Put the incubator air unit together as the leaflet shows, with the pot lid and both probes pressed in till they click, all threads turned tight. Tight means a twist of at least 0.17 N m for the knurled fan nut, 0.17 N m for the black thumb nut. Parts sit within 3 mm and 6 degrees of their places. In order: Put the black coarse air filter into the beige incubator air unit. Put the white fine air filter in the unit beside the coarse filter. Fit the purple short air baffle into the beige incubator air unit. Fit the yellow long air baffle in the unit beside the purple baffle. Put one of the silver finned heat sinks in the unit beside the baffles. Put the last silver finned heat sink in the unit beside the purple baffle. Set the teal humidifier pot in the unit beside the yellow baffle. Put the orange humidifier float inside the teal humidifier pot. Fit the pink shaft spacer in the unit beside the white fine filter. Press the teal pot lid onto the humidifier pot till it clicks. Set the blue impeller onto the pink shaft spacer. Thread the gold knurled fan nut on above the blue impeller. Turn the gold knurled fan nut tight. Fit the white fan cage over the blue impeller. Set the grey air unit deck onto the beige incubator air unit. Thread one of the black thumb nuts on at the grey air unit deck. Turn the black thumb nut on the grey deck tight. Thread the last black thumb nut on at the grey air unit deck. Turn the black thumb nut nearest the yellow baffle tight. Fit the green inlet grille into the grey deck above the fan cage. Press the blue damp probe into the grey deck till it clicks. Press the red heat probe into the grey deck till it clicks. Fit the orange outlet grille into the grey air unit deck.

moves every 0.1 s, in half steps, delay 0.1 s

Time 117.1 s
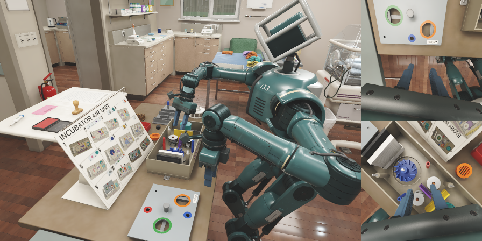C527 R502630491481596478422499562039e539584572 L527623391500600501541499591037e588583348

R513504566509434495500
R512504567509434495500e521498541
R511508569510434498500
R511508569508436499500
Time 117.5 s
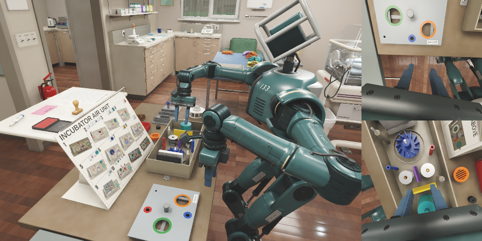C527 R505631505496597477402500519039e544585582 L527623391500600501541499591037e588583348

R512510570510434500500
R512512570510434500500
R511514569509434502500
R509514570509434502500
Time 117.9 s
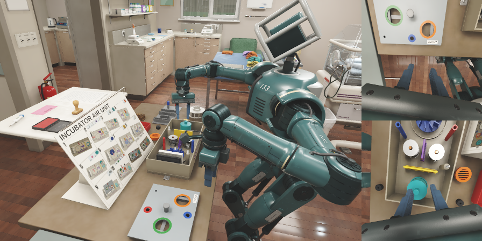C527 R508633519506598483404501472039e549586588 L527623391500600501541499591037e588583348

R509514570509434505500e522494526
R508516569509436505500
R508518569508436506500
R508520569506434505500
